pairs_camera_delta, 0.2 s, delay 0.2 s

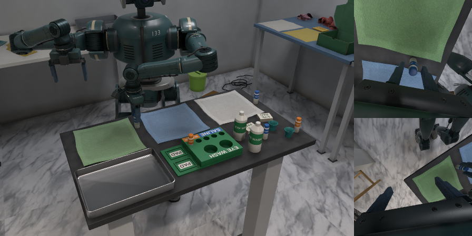R -440 -164 1286, 2 84 54, 100 -6 6, 110. L -177 -7 1349, 2 85 53, -42 -48 77, 44. Base. Camera 1575, -1 -84 -54

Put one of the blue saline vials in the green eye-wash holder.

R: position x=+0 y=+0 z=+0 | L: position x=+0 y=+5 z=+3 rotation rx=-0.1 ry=+0.0 rz=+0.1 | base forward=+0 left=+0 turn_left=+0.0
